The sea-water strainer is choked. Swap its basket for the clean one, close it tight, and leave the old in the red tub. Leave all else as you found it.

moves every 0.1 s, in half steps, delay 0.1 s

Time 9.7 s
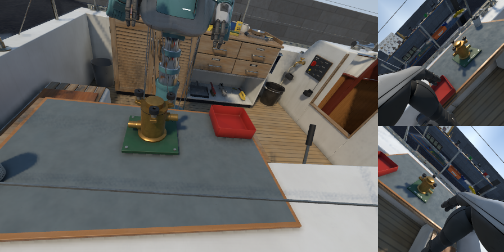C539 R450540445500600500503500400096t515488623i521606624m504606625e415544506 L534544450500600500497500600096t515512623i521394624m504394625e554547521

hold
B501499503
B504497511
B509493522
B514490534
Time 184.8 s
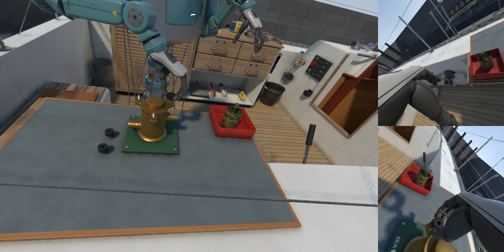C539 R496572371500600500592500460019t515530624i524563625m507564625e403523396 L572544458500600500426500568096t515512623i521394624m504394625e534546522

R502500498500606500500
R500498498498606500500
R500498498498602502500t502517495i499493498m500492498
R500498498498572502500t501507498i499497499m500497499
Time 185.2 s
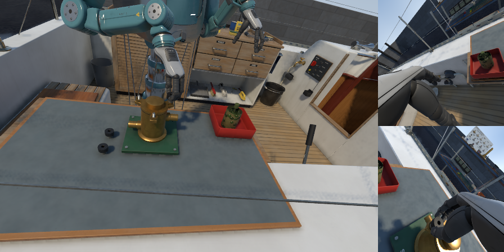C539 R496573371501600501538500407019t515530624i524564625m506564625e418541416 L572544458500600500426500568096t515512623i521394624m504394625e534546522

R500498498498534500500t499500500i500501500m500501500
R500498498500498500500t500499500
R500500500500474500500t500499500i500502500m500502500
R500502498500440502500t500499500i500502500m500502500
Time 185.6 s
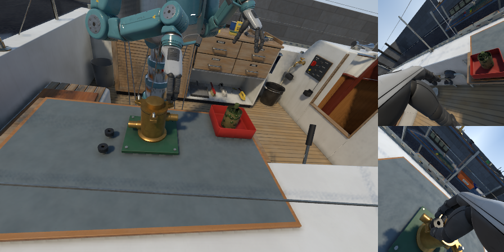C539 R496572371500600500507500400023t515527625i524565625m506565625e429545422 L572544458500600500426500568096t515512623i521394624m504394625e534546522

R500502500500408502500t500496500i500504500m500505500e403456432
R498502500500390500500t499495500i500505500
R500500500502386500500t499495499m500503500
R500500502502386500500t500498500m500502500
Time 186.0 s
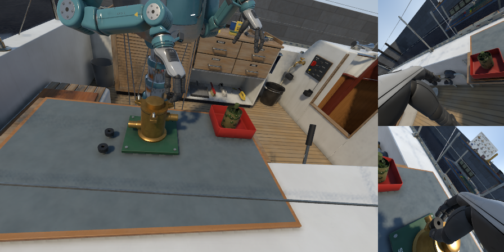C539 R496573371499600500562500421031t515524625i524569625m506569625e412536409 L572545458500600500426500568096t515512623i521394624m504394625e534547522

R500500502502386500500
R500500500502390498500t500501500
R500498498502396498500e519412409
R498498496502400500500
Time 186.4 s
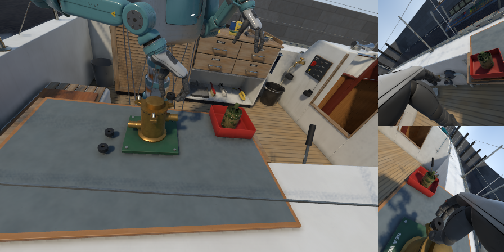C539 R496573371499600499600501493035t515521625i524571625m506571625e403516387 L572544458500600500426500568096t515512623i521394624m504394625e534547522

R497498494502400500500
R500500500502396500500
R502500500502392500500
R502500500502388502500
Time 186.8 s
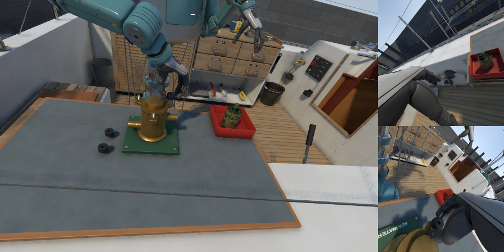C539 R496573371500600499578501562032t516524624i524571625m506571625e414511377 L572544458500600500426500568096t515512623i521394624m504394625e534546522

R500498500502386502500
R500498500500404502500t500504500i500496500m500495500
R500498500500442502500
R500500500500474502500t500504500i500496500m500495500
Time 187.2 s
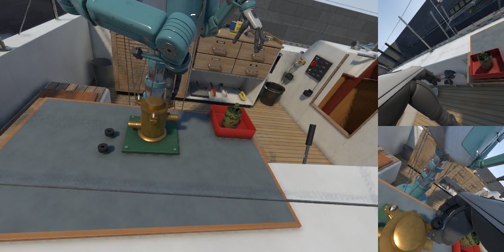C539 R496572371500600500512500599032t515523624i524570625m506570625e433514373 L572545458500600500426500568096t515512623i521394624m504394625e534546522

R500500500500490500500t500504500i500496500m500495500
Ri500496500
R500500500t500499500i500498500m500499500
Rt500506498i499498499m500497498
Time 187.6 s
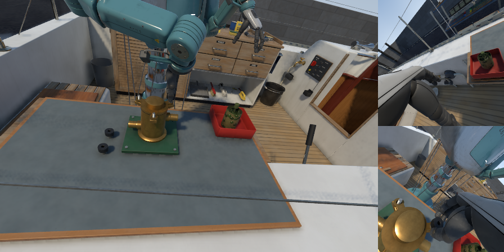C539 R496572371500600500499500600023t515527624i524565625m506565626e436514372 L572544458500600500426500568096t515512623i521394624m504394625e534546522

R500502500500516500500t501515496i499494498m500493497
R500502500500548500500t502519494i499492497m500491496
R500500500500572500500t502521493i498491497m500490496e436494506
R500500500500580500500
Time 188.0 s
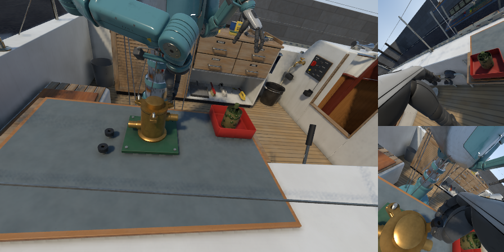C539 R496573371500600500522500598019t515529624i524564625m506564625e433514373 L572545458500600500426500568096t515512623i521394624m504394625e534546522

R500500500500582500500t502523492i498490497m499489496
R500500500500582500500t502522492
R500500500500572498500t502524491i498489497m499489495
R502500500500556498500t503525491m500488495
